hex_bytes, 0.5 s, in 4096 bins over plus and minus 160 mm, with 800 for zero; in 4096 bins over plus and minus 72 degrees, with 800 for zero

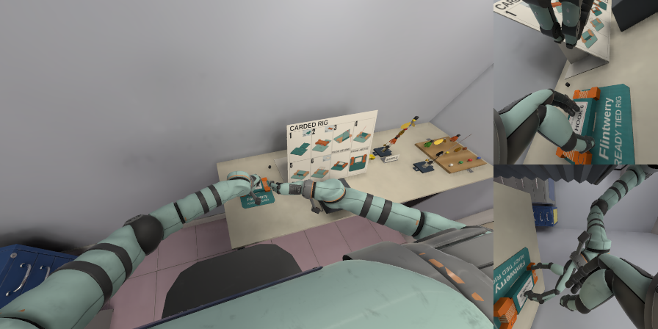R 106 545 318, -45 61 65, -89 -36 -27, 11, tips 12 17 104, 19 41 105, 4 41 104. L 34 645 355, 0 100 0, -49 0 -87, 48, tips 13 -9 104, 18 -70 106, 4 -70 106. Base. Head -15 51. Camera 682, 0 80 60, 100 -1 0

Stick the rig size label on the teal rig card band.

8028087F7800800800DBB8008008008008008008008008008217E680580080080066E8008008007FE7F67F1800800800800800800800800
